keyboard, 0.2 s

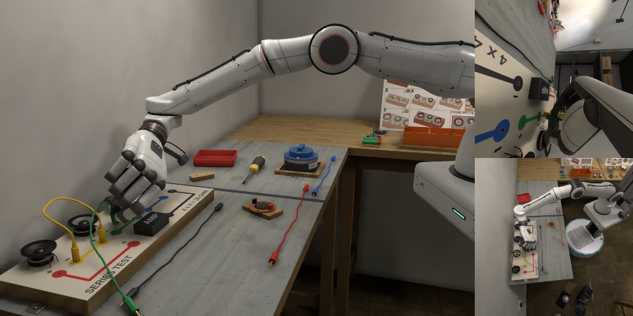R -260 367 807, -63 65 -43, 50 -8 -86, 0, tips 25 51 154, 27 78 158, 9 64 89, -14 61 79, -32 60 72. Base. Camera 1232, -1 29 96, 100 2 0

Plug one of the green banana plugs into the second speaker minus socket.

> d3 r5 w3 thumb 0 -4 2 index -1 4 2
